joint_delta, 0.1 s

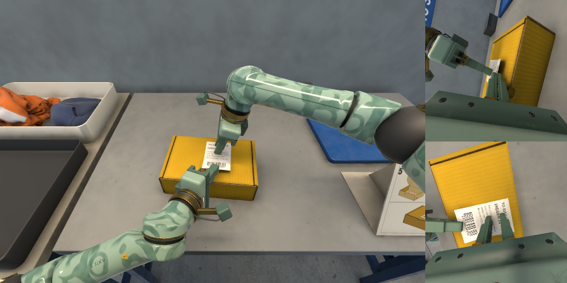R joints 87 19 -85 81 113 -91 4, 530 -19 98, 2 26 -97, 100 -10 0, 18. L joints 27 25 -63 125 -6 -69 -11, 448 -4 98, 86 -43 -28, -30 3 -95, 0. Torso joints 337. Base. Head 0 46. Camera 147 -1 515, 70 0 -72, 0 -100 0

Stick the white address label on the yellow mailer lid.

R490499500495488509492499 L502500500499502501499501 B500500500
